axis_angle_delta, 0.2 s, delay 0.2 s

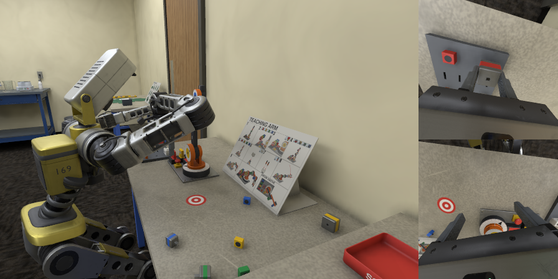R 303 -102 905, 0 0 -100, 0 100 0, 110. L 533 320 796, -5 -13 -99, 95 -32 0, 42. Base. Camera -210 -946 1242, 65 70 -29, 73 -68 -1

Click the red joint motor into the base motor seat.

right position: 0.0 0.0 0.0
left position: -0.5 -5.5 7.6; rotation: -0.42 -0.75 -0.51 0.2; gripper: 3.2
base: 0.0 0.0 0.0
